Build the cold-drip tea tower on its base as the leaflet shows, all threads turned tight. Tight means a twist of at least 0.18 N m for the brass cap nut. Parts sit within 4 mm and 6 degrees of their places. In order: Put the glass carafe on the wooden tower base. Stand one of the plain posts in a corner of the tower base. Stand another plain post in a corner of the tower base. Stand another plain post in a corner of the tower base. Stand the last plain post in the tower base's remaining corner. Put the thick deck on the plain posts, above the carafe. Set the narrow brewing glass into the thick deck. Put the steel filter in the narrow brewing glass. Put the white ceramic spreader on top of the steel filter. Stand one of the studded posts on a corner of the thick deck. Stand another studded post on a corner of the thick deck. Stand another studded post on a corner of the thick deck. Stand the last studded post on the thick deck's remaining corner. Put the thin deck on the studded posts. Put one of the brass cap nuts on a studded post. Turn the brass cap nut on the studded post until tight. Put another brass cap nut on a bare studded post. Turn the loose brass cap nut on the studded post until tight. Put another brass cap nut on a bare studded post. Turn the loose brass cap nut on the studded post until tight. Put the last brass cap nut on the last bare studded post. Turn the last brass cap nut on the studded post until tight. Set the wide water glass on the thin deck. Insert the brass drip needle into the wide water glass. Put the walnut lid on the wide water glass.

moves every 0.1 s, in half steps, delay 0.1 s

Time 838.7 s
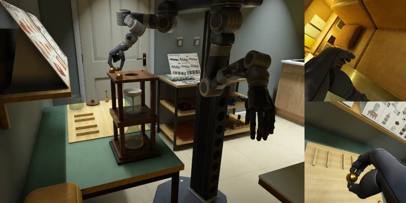C519 R453549536500600500400500504018t515530624i523563625m506562625r490543555l478542551e455482607 L584579408500600500521500598096t515512623i521394624m504394625r487393622l472396602e573566496

R538444431498464500500e484490456
R546454438500462500500
R549466442500464500500
R553476446500464500500
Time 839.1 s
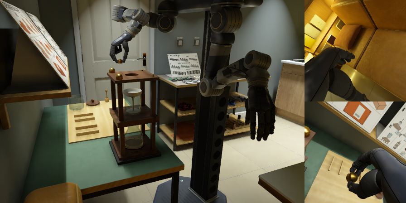C519 R461537520500600500403500476018t515530624i523563625m506562625r490543555l478542551e451478596 L584579408500600500521500598096t515512623i521394624m504394625r487393622l472396602e573566496

R557482447500464500500
R557488449498464500500e492494449
R557490449498464500500e494494449
R559492451500464500500e493508443
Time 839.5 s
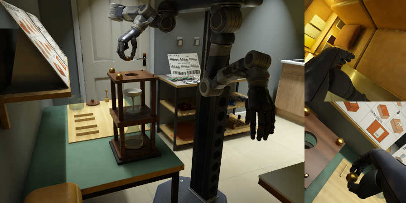C519 R473533508499600500413499450018t515530624i523563625m506562625r490543555l478542551e449477584 L584579408500600500521500598096t515512623i521394624m504394625r487393622l472396602e573566496

R561496451500464498500e491520445
R556504453500466498500
R548514460498470500500
R532524475498480500500
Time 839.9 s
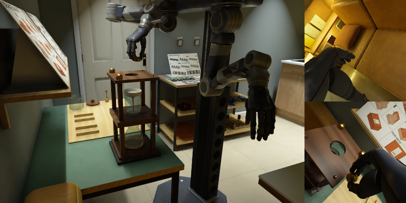C519 R485533496500600501430500429018t515530624i523563625m506562625r490543555l478542551e448479570 L584579408500600500521500598096t515512623i521394624m504394625r487393622l472396602e573566496

R517528491500488500500
R506518499500474500500e496512526
R502506502498454500500e497510562
R499500506498434500500
